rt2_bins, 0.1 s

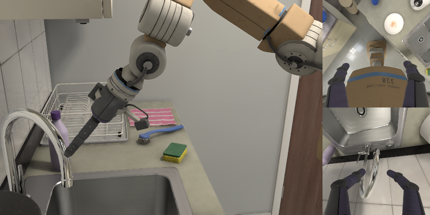R 393 -598 308, 31 -55 -77, 86 50 -1, 51, tips 0 -34 146, 0 33 147. L 285 -5 543, 0 0 -100, 0 -100 0, 126, tips 0 75 146, 0 -74 147. Camera 783 -84 621, -74 -57 -35, -61 79 0

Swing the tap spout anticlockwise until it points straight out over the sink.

0 128 128 128 128 128 128 151 128 128 128 128 128 128 128 128 128 128 128 128 0 128 128 128 128 128 128
